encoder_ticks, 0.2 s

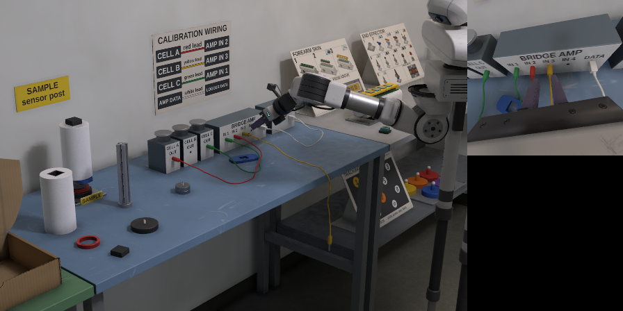R joints -5 108 106 102 -51 -56 93, 758 -437 948, 66 -40 -64, -51 -86 0, 23. Torso joints 616. Base. Camera 767 2127 1759, 3 -94 -34, -100 -3 0
1993,3281,3259,3205,1465,1416,3108,23,616,0,0,2048

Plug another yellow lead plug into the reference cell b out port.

1977,3280,3217,3247,1416,1289,3065,27,614,0,0,2048
